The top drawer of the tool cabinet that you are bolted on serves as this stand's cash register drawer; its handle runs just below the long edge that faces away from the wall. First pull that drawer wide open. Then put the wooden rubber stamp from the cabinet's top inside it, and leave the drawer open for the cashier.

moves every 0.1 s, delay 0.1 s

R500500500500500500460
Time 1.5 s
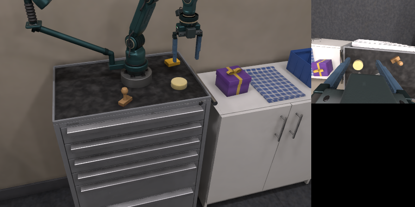C537 R529641510500600500403500474080

R495505498500500502460
R488512494499500504460
R477523489498500508460
R467533484497500512500
R459540481497500515500
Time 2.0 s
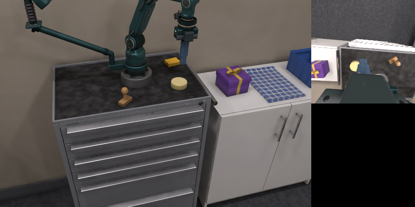C537 R524646508493600498404493474000

R454544479496500517500
R452546478496500517500
R452547478496500517500
R452547478496500517500
R452546478496500518500
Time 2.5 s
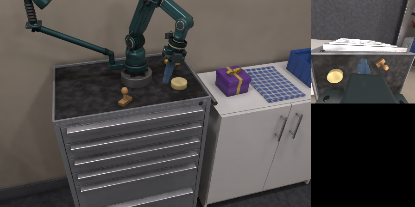C537 R506664499471596494408471476000

R452546478496500518500
R453546478496500518500
R458549482497500516500
R465553489497500514500
R475553497498500511500
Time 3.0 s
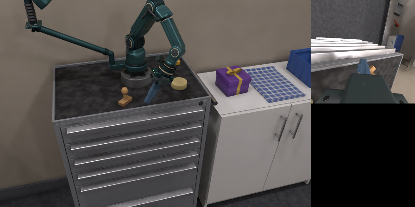C537 R488683492450586491417449477000

R485549504499500508500
R492539507
R497529507
R499519504
R500514502
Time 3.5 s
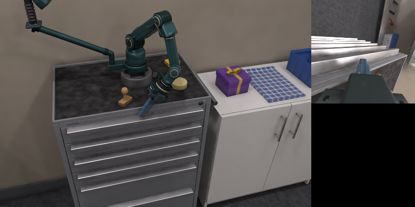C537 R484698493444582490421443478000

R500509501
hold
R500505500501500500500
hold
hold
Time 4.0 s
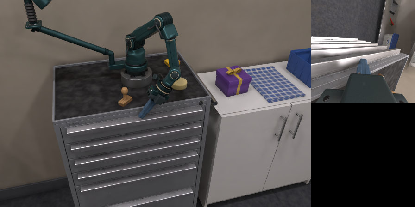C537 R484699493443582490421442478000

hold
R500506500
R500507499
R501508497500500498500
R502508494500499497500
R503508490499499496500
R504508486499499494500
R505508480498499493500
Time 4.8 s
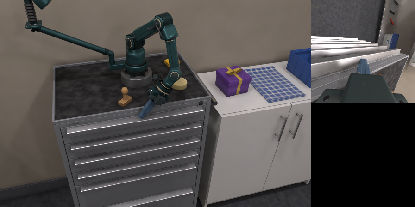C537 R484699493444582490421443478000

R507508474497498492500
R508508469497498491500
R510508465496498490500
R511508460495497489500
R513508454493497488500
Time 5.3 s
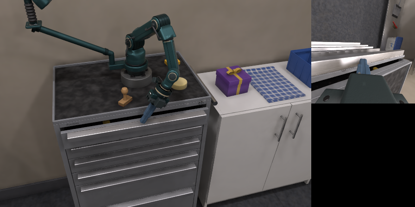C537 R487700483452587487416450479000

R514508449492496487500
R516508444490496486500
R517508441489495485500
R517507439488495485500
R517507438487495485500
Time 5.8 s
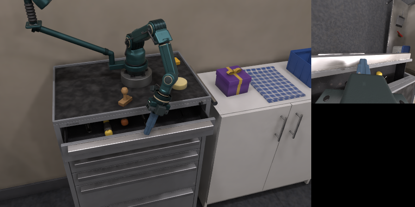C537 R492700463467591474410462480000

R518507438487495484500
R518507439487495484500
R517507439486495483500
R517507440485495482500
R517507442484494481500
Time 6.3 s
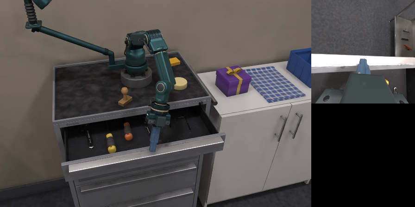C537 R498700439488589457405477480000

R516507446484494481500
R515507450483494483500
R514507455482495484500
R513507460482496486500
R511507466482497488500
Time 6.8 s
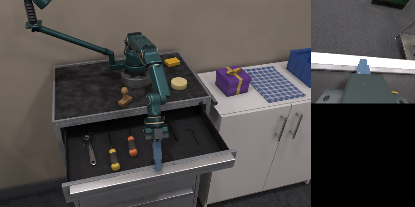C537 R503699418512576436403495476000

R509507473483498490500
R507507479485498493500
R505508486489499495500
R503508491492499497500
R502508497
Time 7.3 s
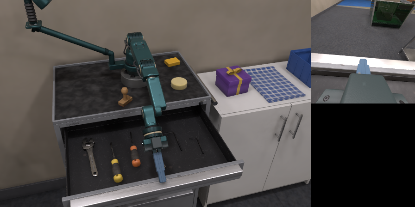C537 R506699407521557421403500474000

hold
hold
hold
R500497504504500501500
R498487505506500501540
